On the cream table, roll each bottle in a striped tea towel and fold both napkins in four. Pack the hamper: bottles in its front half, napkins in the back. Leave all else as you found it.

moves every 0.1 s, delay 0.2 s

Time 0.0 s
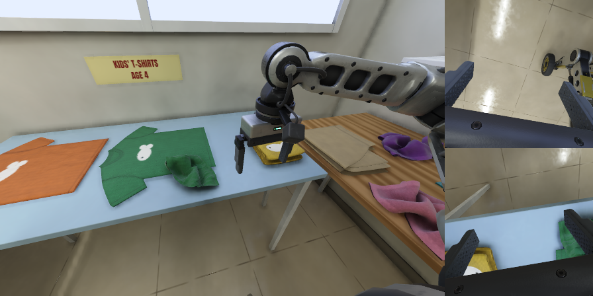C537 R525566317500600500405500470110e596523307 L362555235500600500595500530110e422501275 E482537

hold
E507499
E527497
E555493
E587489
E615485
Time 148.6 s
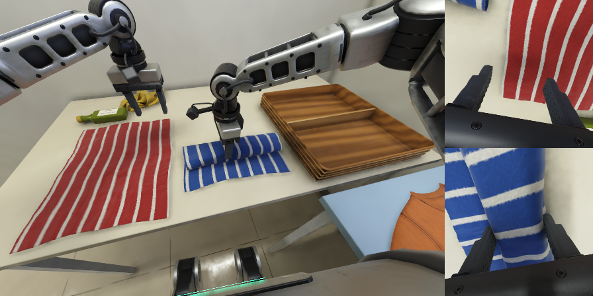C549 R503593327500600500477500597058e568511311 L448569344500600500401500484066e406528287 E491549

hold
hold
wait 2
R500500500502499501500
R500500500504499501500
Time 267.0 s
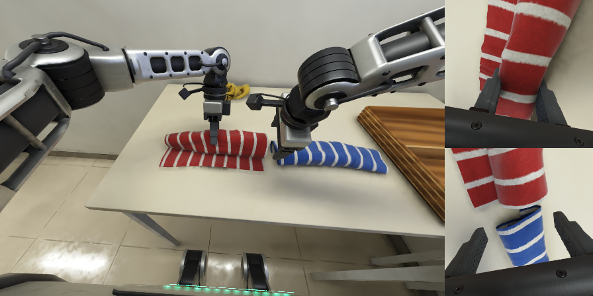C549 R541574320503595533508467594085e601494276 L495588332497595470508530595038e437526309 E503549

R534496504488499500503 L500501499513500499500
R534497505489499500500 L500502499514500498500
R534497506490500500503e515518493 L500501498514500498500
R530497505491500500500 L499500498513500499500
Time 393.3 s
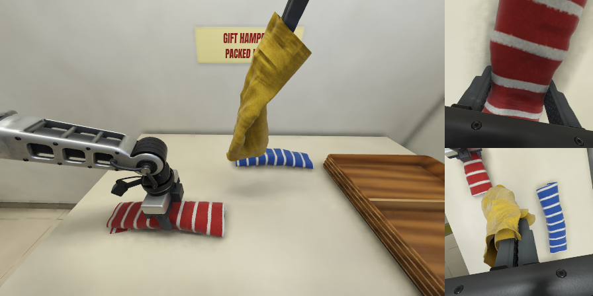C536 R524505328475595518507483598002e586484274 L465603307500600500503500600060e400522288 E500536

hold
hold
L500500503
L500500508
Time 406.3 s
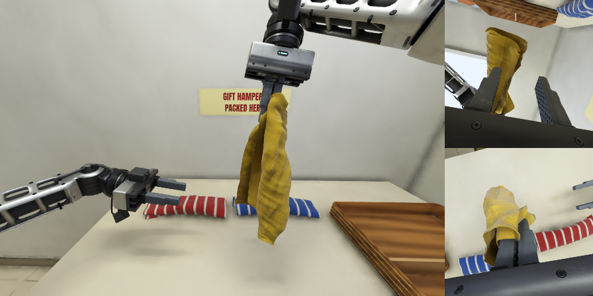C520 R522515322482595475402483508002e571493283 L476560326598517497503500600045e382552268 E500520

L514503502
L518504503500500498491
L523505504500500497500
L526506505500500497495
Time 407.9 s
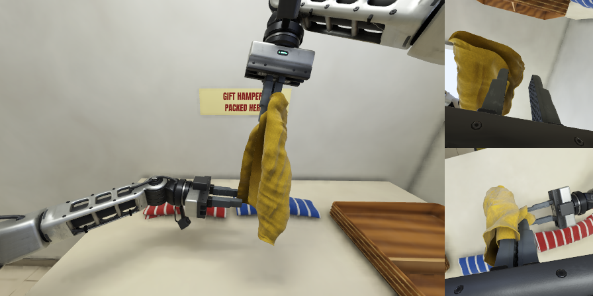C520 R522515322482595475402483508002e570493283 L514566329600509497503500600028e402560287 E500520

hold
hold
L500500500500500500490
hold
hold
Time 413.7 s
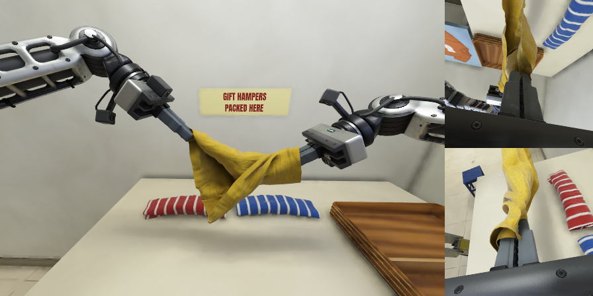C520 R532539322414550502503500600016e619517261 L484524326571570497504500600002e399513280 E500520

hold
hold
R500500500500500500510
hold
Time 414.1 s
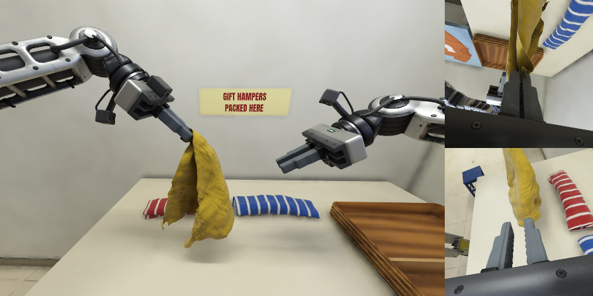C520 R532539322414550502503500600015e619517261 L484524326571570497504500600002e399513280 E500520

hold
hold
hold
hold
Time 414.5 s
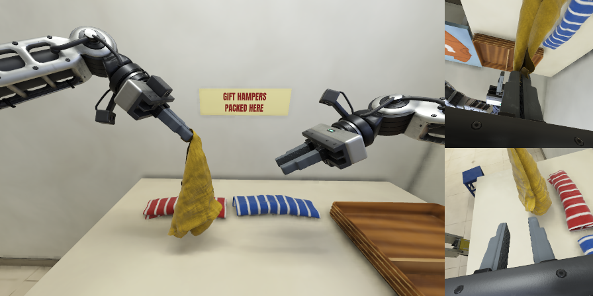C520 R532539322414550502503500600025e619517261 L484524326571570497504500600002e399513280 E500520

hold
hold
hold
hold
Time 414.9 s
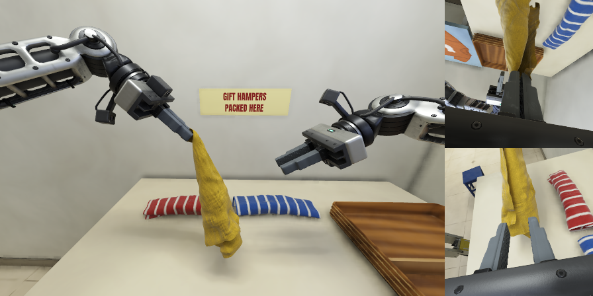C520 R532539322414550502503500600025e619517261 L484524326571570497504500600002e399513280 E500520

R504498500 L500498500501499502500
R509496499e502499495 L501496499501499503500e503491498
R515494499e504500492 L502493499501499504500
R520493500500500501500e505503491 L501490499501499506500
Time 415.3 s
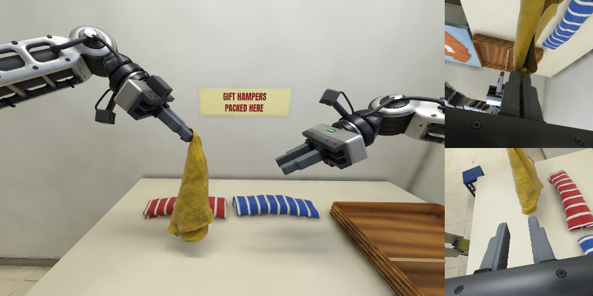C520 R533538322414550502503500600025e620517260 L484523326570572498503499600002e399511279 E500520

R525494500500500502500 L502487498502499508500
R527498499500500504503 L503485498502499509500
R518511499500500509500 L503484497502499509500
R506524500500500512500 L502484498502499509500
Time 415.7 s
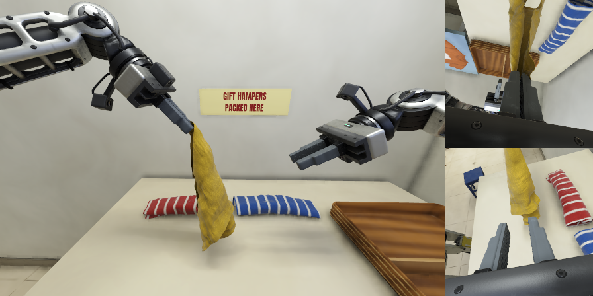C520 R542536322412548503503500600025e623520255 L485518325562578501502498600002e405505280 E500520

R500529501501500513500 L502484498502499509500
R498529500501500513500 L502485498502498508500
R498526500500500512500 L502487498502498507500
R497522500500500510500 L501489498502499507500
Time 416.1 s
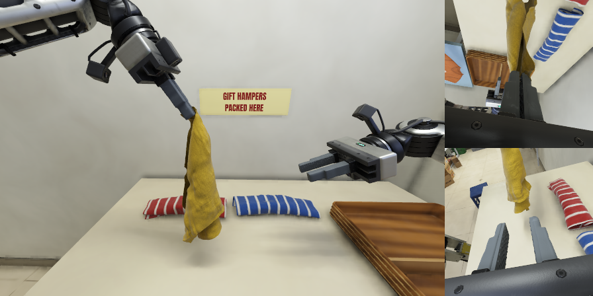C520 R545546322405532503503500600028e626530254 L486511324551586504501495600002e412498279 E500520

R498516500500501507500 L501491499502500505500
R499510500500500504500 L501494499501500503500
R500505500500500502500e499498502
Re499496501
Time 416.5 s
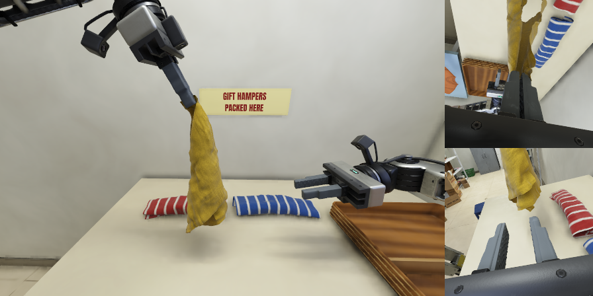C520 R544554321402519503503500600028e626534254 L486506324543590507500492600002e417494278 E500520

hold
hold
hold
hold
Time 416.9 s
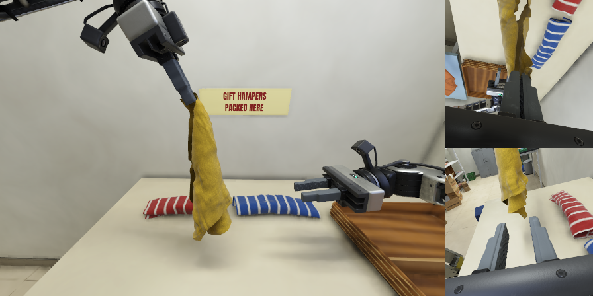C520 R544555322402518503503500600028e626533254 L486506323543590507500492600002e417494278 E500520

hold
hold
hold
hold
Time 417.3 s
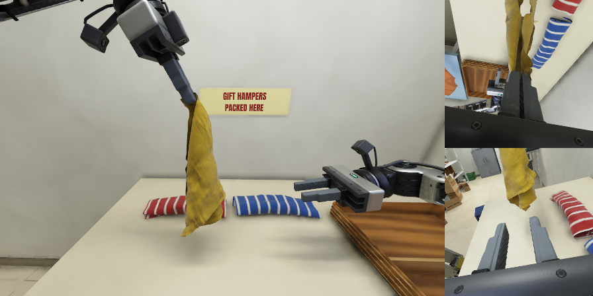C520 R544555322402518503503500600028e626533254 L486506323543590507500492600002e417494278 E500520

hold
hold
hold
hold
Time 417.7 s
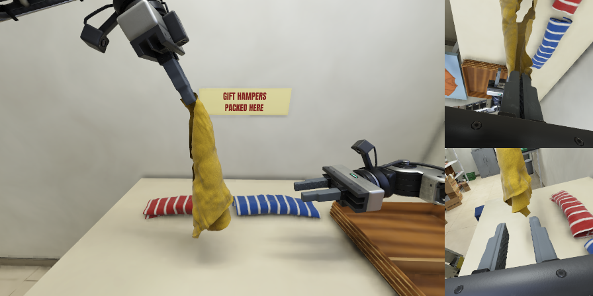C520 R544555322402518503503500600028e626533254 L486506323543590507500492600002e417494278 E500520

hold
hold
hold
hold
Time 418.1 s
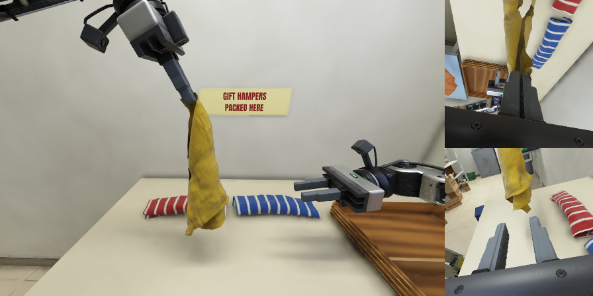C520 R544555322402518503503500600028e626533254 L486506323543590507500492600002e417494278 E500520

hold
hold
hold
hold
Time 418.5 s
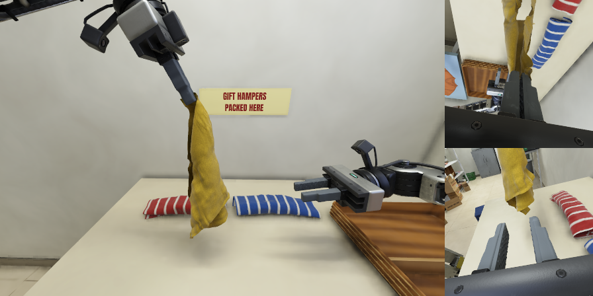C520 R544555322402518503503500600028e626533254 L486506323543590507500492600002e417494278 E500520

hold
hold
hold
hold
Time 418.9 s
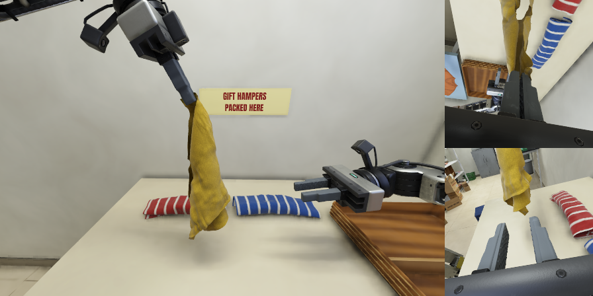C520 R544555322402518503503500600028e626533254 L486506323543590507500492600002e417494278 E500520

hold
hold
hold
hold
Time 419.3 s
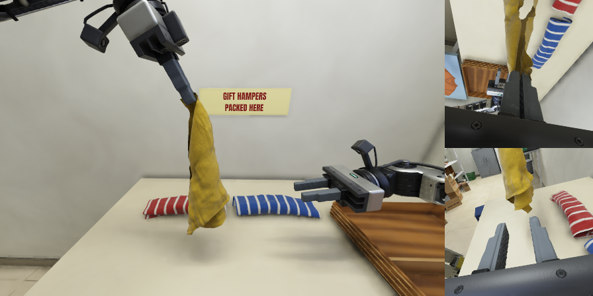C520 R544555322402518503503500600028e626533254 L486506323543590507500492600002e417494278 E500520

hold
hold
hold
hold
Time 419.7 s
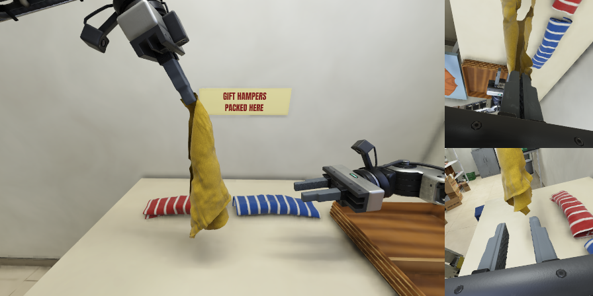C520 R544555322402518503503500600028e626533254 L486506323543590507500492600002e417494278 E500520

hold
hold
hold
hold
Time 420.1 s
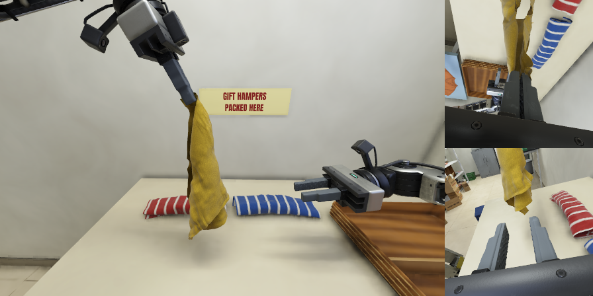C520 R544555322402518503503500600028e626533254 L486506323543590507500492600002e417494278 E500520

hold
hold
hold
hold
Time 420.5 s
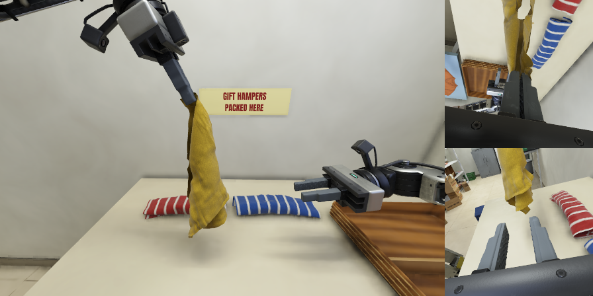C520 R544555322402518503503500600028e626533254 L486506323543590507500492600002e417494278 E500520

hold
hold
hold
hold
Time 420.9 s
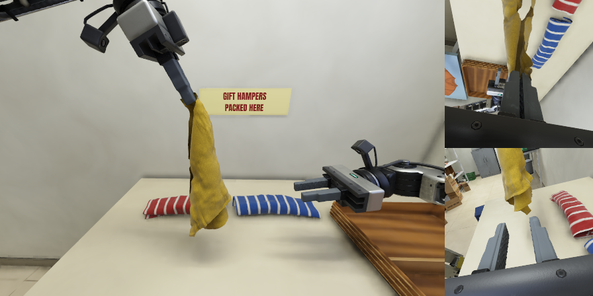C520 R544555322402518503503500600028e626533254 L486506323543590507500492600002e417494278 E500520

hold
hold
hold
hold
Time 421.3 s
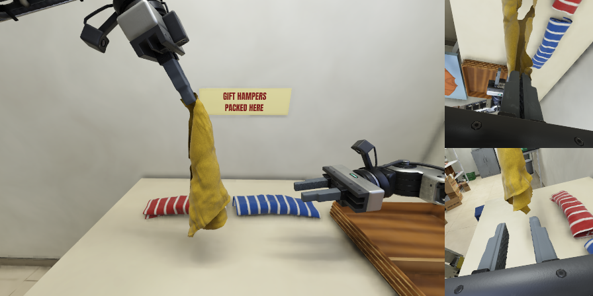C520 R544555322402518503503500600028e626533254 L486506323543590507500492600002e417494278 E500520

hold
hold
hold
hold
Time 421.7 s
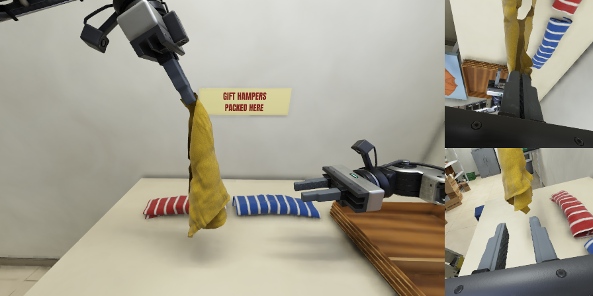C520 R544555322402518503503500600028e626533254 L486506323543590507500492600002e417494278 E500520

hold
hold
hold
R499500500 L500500500500501500500
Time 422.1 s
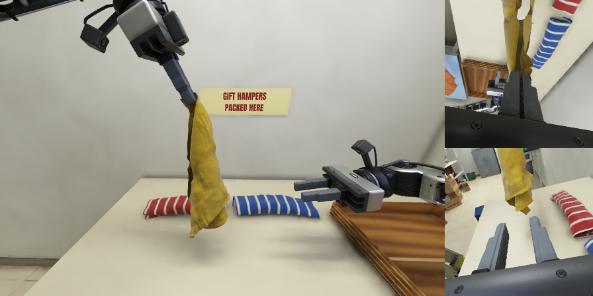C520 R544555322402518503503500600028e626533254 L486506323543590507500492600002e417494278 E500520

R498500500 L500500500500503501500
R497499500500500501500 L500500500501506501500
R496499500 L500501500501508501500
R494499500 L500501500501510501500
R494499500500500501500 L500501500501512501500e505499503
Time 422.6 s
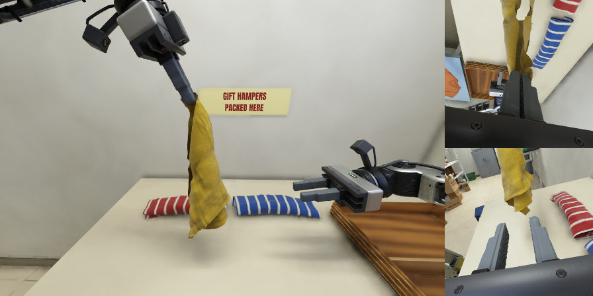C520 R543555322401517503503500600028e626533255 L486506323542590505506491599002e418494279 E500520

R494499500 L499501500501512502500
R494499500 L499500499501512502500
R494499501500500501500 L500501500501512502500
R494499501 L500501500501512501500
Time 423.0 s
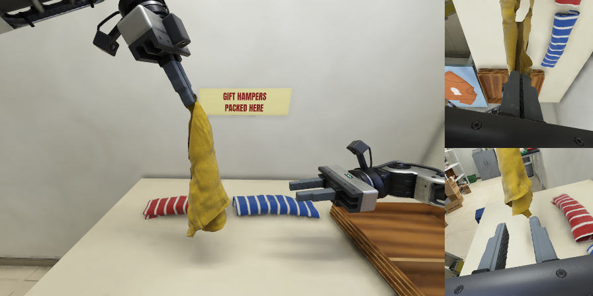C520 R541555322401516503503500600028e625533256 L486507323541591499524490597002e420494281 E500520

R494499500500500501500 L499501500501512501500
R494499500 L499501500501512502500
R494499500500500501500 L499501500501512502500
R494499500 L499501499501512501500
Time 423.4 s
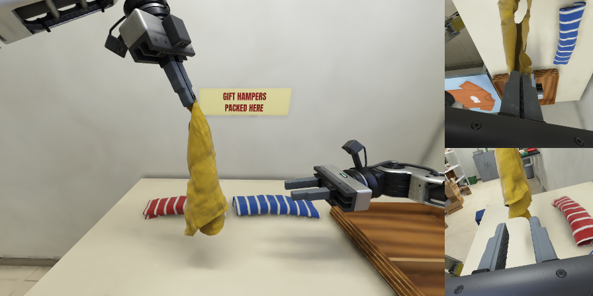C520 R538554322401514503503500600028e625533257 L486507323538592493541490590002e424495283 E500520

R494499500500500501500 L499501499501513501500
R494499500 L499501500501512502500
R494499500500500501500 L500501501501512502500
R494499500 L500501500502512501500
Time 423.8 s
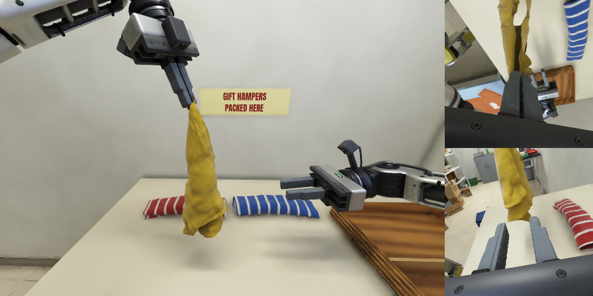C520 R535554322401513503503500600028e624533258 L485507323534593488558489581002e427496285 E500520

R494499500501500501500 L499501500502512501500
R494499500 L498500500501512502500e509494498
R494499501500500501500 L499501500501512502500e510489493
R494498500 L499501500501512502500e510488491
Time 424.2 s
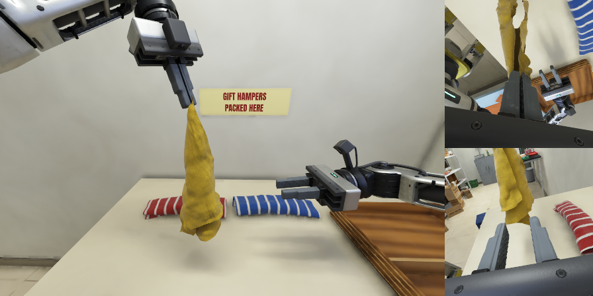C520 R533553322401512503503499600028e624533260 L485508323529594484572489568002e431495286 E500520

R494498500500500501500 L499501500501512501500e511488492
R494499500500500501500 L499500500501512501500e513487490
R494500500 L499501500501512502500e515487489
R494499500500500501500 L499501500501512502500e517487489
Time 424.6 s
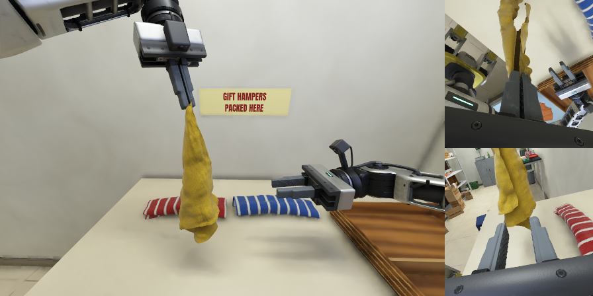C520 R530553322401510503503500600028e623533261 L485508323524595481584490554002e436490282 E500520

R495499500 L499501501501511501500e518488489
R496499500 L499500501501509501500e517490490
R497499500 L499500500501507501500e514493492
R498500500500500501500 L499500500501504501500e510495494
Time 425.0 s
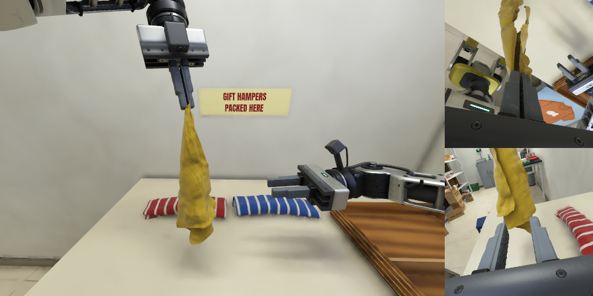C520 R528552322400509503503500600028e622533262 L484509324518596478592491538002e443485277 E500520

hold
hold
L500500500500501500500
hold
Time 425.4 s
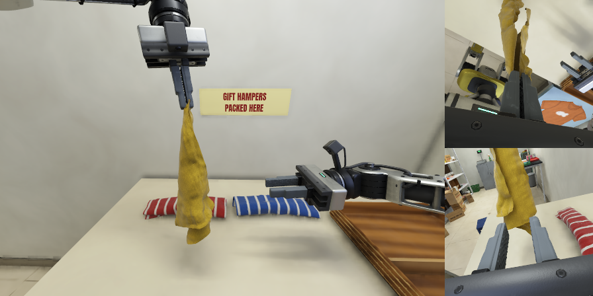C520 R527552322400509503503500600028e622533263 L484509324516596479594492534002e446484276 E500520

hold
R499500501500499500500 L500501500500501500500
R498501502500497500500 L500502499501502500500
R497502503500494500500 L500502498502504500500
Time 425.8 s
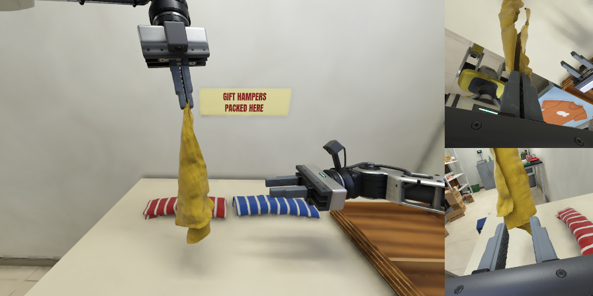C520 R527552322400509503503500600028e622533263 L484509323516596479594492533002e446484276 E500520

R497503503500492499500 L500502497502507500500e494499499
R497504504500490499500 L501503497503508500500
R496505505500489500500 L501504496503509500500e491500499
R495505505500488500500 L501503495504510501500e492500499
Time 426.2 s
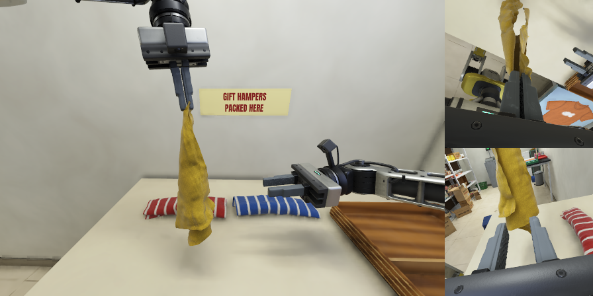C520 R526553323401509493493500600028e618532270 L484510323514597480596491525002e443483275 E500520

R495505505500488499500 L501503496504510501500
R495505504500488499500 L501503496504510500500
R495505503500488500500 L501503496503509500500
R493505501500488500500 L501503496503509500500
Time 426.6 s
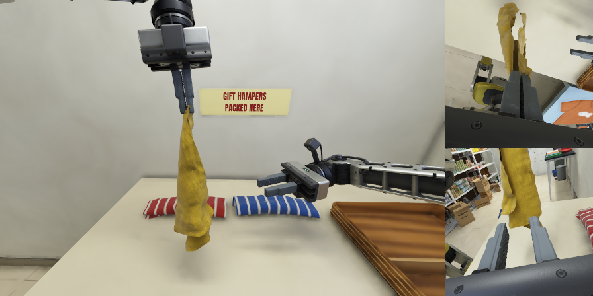C520 R524555326404510475475500597028e610533280 L485511321511598484599491510002e440482273 E500520

R491506499501489499497 L502504496504510501500
R488505497501489499500 L502503495504510501500
R487505495500488499500e477499517 L501503495504510500500
R485506492500488499500 L501503496504510500500
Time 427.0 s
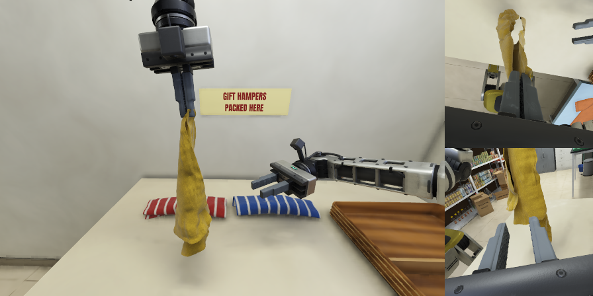C520 R520558326410511458458500591025e601534288 L485513319508599488599491495002e438481272 E500520

R483505491501489499500 L501503496503509500500
R485505491501490499500 L501503497503508501500
R487504492501491499500 L501503497502507501500
R491503494501494499500 L501502497502505500500
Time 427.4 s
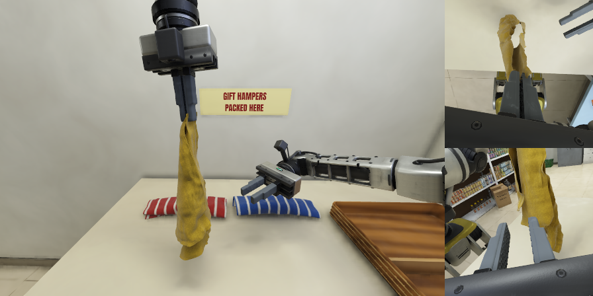C520 R513560322419513443442500582025e592534294 L486514317506600492598492480002e436480270 E500520

R494502497500496499500 L500501498502503500500e494502502
L500500499501502500500e496502504
hold
R500500500
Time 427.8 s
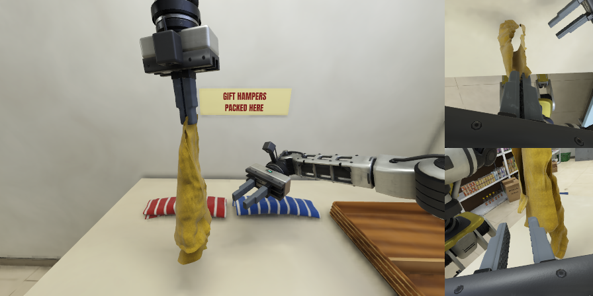C520 R510561320425514436435500576025e588535296 L486515316505600495596494473002e434481270 E500520

hold
hold
hold
hold
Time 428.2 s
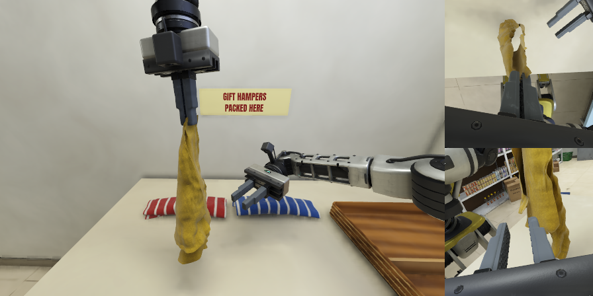C520 R510561320424514436435500576025e588535296 L486515316505600495596494473002e434481270 E500520

hold
R498501498
R496502496
R494504494
R492506493
R489507490
R487508488
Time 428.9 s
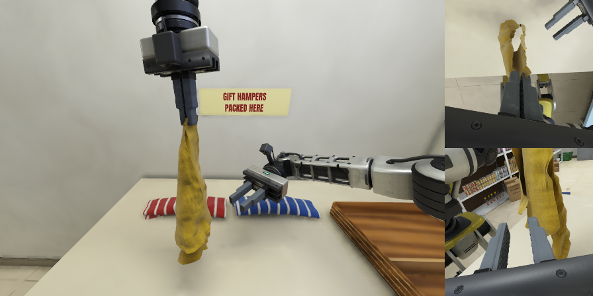C520 R508563318424514436435500576025e588535296 L486515316505600495596494473002e434481270 E500520

R487508488
R487508488
R486506488e498500501
R486505488e497497501
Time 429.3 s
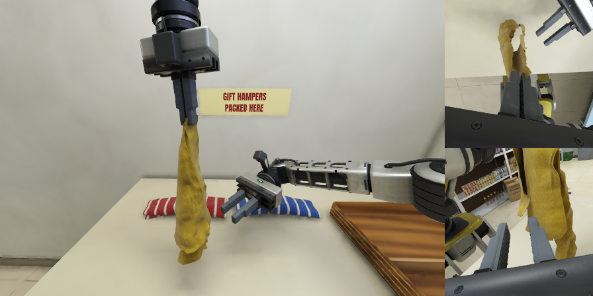C520 R502566313424514436435500576025e588537296 L486515316505600495596494473002e434481270 E500520

R486504487
R486503488
R487503489
R489502491
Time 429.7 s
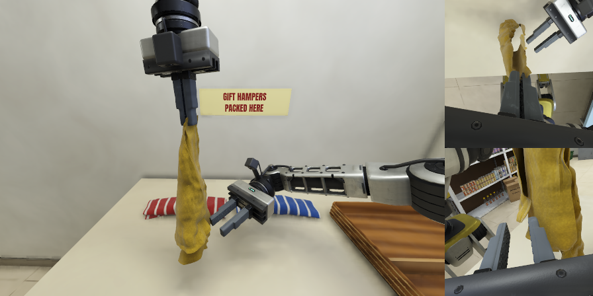C520 R496568308425514436435500576025e587536297 L486515316505600495596494473002e434481270 E500520

R492501494
R495501496
R497501498
R499500499
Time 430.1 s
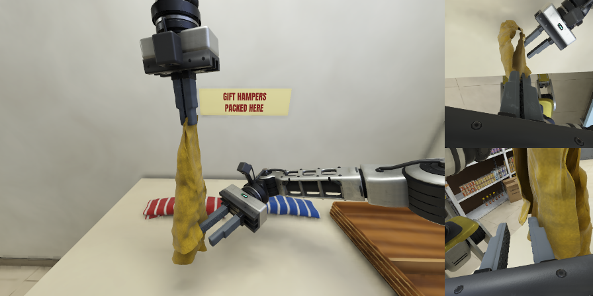C520 R491569304425514436435500576025e586537297 L486515316505600495596494473002e434481270 E500520

hold
hold
hold
hold
